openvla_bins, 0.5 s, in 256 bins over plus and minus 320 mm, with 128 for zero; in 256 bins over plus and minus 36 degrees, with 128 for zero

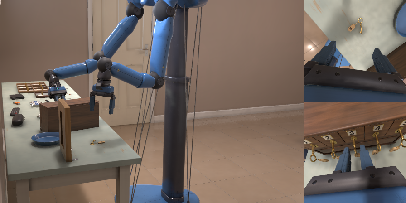R -513 26 2120, 41 81 -41, -80 11 -58, 26. L -250 42 1832, -10 98 19, -94 -15 30, 94. Base. Camera 615, 2 -97 -22

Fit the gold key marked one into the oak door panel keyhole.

128 128 128 128 128 128 1 128 128 128 128 128 128 255 128 128 128
